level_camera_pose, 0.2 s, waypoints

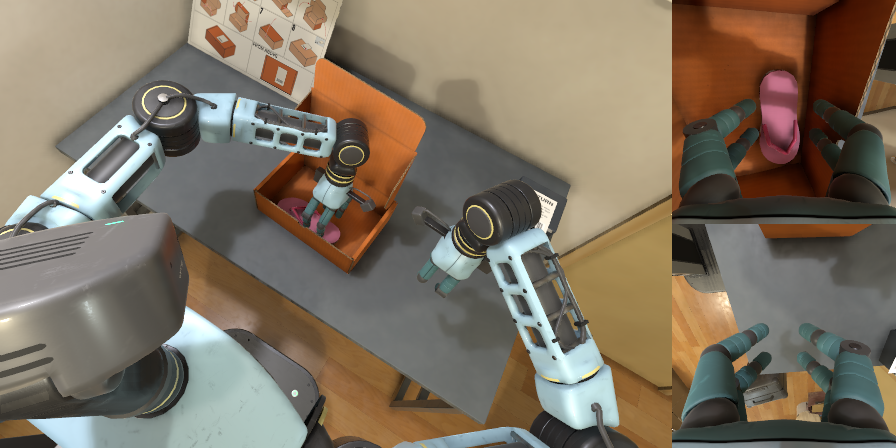R 245 603 213, 0 100 0, 59 0 81, 30, tips 19 -23 131, 19 23 131, -19 23 131, -19 -23 131. L 52 747 377, -15 97 -21, -57 -26 -78, 58, tips 19 38 131, 19 -37 131, -19 -38 131, -19 38 131. Base. Camera 1564, 9 90 44, 99 -11 0
R561651303500600500559500581030t500500500i500500500m500500500r500500500 L513687344485597479443474422058t500500500i500500500m500500500r500500500 B500500500

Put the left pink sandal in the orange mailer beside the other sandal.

Rt500501500m500501500 L511669344485597479441474423077t500509500i500490500m500491500r500509500
